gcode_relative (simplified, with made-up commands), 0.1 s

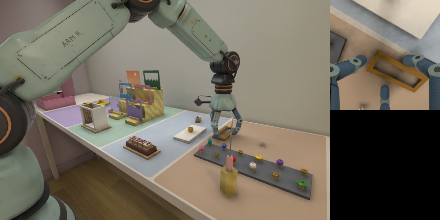R 538 -180 25, 0 0 -100, 100 -2 0, 71, tips 0 -44 147, 37 21 147, -38 21 147. Base. Camera -43 -415 301, 71 64 -29, 65 -76 -6

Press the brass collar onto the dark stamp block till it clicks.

G91 G1 X-0.4 Y0.0 Z-1.6 A0.0 B0.0 C0.0 S71.6
